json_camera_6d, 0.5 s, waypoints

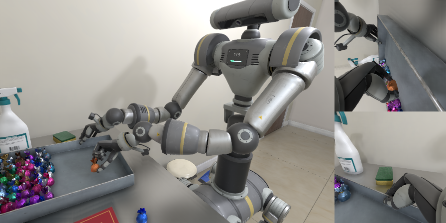R -382 132 785, -56 82 -12, -58 -28 76, 0, tips 13 31 105, 18 42 105, 3 43 105, -10 41 103, -24 40 92. L -240 188 602, -53 78 -33, 75 25 -62, 13, tips 13 -21 105, 13 -58 106, 5 -37 56, -8 -34 50, -18 -34 45. Camera 425, 6 -95 -31
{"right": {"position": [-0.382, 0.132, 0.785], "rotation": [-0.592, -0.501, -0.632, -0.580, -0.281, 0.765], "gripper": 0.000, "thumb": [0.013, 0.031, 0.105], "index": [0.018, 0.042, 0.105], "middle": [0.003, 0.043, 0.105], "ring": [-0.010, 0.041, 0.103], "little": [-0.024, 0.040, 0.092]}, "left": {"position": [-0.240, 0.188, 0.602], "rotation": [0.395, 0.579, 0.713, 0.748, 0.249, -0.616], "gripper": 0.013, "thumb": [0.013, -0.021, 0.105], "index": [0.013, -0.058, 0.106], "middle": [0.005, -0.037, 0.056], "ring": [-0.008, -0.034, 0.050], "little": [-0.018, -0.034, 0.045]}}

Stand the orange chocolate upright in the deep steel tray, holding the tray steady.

{"right": {"position": [-0.382, 0.132, 0.785], "rotation": [-0.592, -0.502, -0.631, -0.579, -0.279, 0.766], "gripper": 0.000, "thumb": [0.013, 0.044, 0.100], "index": [0.017, 0.036, 0.103], "middle": [0.003, 0.042, 0.104], "ring": [-0.009, 0.035, 0.100], "little": [-0.025, 0.039, 0.092]}, "left": {"position": [-0.242, 0.193, 0.605], "rotation": [0.396, 0.588, 0.705, 0.747, 0.240, -0.620], "gripper": 0.000, "thumb": [0.013, -0.027, 0.104], "index": [0.013, -0.052, 0.104], "middle": [0.005, -0.037, 0.056], "ring": [-0.008, -0.035, 0.050], "little": [-0.018, -0.034, 0.045]}}
